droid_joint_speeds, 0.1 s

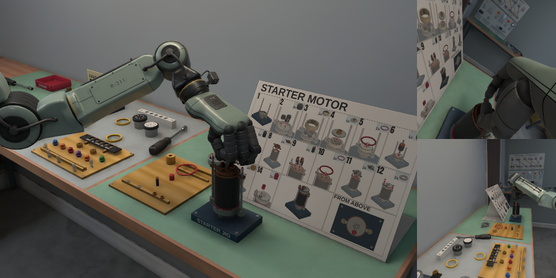R joints -22 27 86 -43 -85 54, 731 108 144, 18 -15 -97, 75 -62 23, 1, tips 22 42 128, 25 72 130, 8 53 89, -14 48 79. Torso joints 733. Base. Camera 764 -689 580, -10 90 -42, 99 11 -1

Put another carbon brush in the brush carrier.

[-0.01, 0.03, 0.06, 0.00, -0.07, -0.05, 0.98, 0.000, 0.000, 0.000, 0.000, 0.000, 0.000, 0.000, 0.000, 0.000, 0.000, 0.000, 0.000, 0.000, 0.000, 0.000, 0.00]
